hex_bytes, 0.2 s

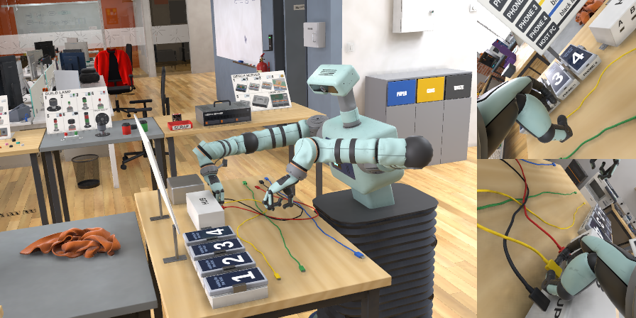R -108 662 1686, -2 100 5, 35 5 -94, 6, tips 17 26 91, 15 51 92, 5 38 53. L 90 565 1374, 0 100 0, 96 0 28, 15, tips 14 -20 90, 14 -58 92, 5 -37 62. Base. Camera 696, -2 28 96, 100 5 0

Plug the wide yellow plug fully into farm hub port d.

808802800800800800E5A7FB7E98027FA821801800800800800800800800800800D14800800800800800800800800800800800800
